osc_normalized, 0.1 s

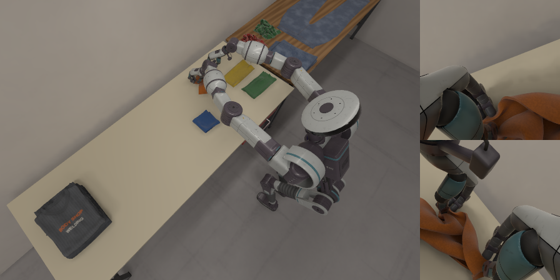R 1049 -204 865, 6 5 -100, 85 53 8, 0, tips 22 49 151, 30 70 154, 6 69 153. L 1065 -28 819, -2 0 -100, -94 -34 2, 11, tips 22 -46 150, 30 -76 153, 6 -79 153. Base. Camera 218 776 2178, 28 -33 -90, -73 -68 2

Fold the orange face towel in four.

[0.000, 0.000, 0.000, 0.000, 0.000, 0.000, 1.00, 0.000, 0.000, 0.000, 0.000, 0.000, 0.000, 0.000, 0.000, 0.000, -0.010, -0.004, 0.002, 0.000, 0.000, 0.000, 0.86, 0.001, -0.008, -0.002, 0.000, 0.000, 0.000, 0.000, 0.006, 0.000, 0.000, 0.000, 0.000]
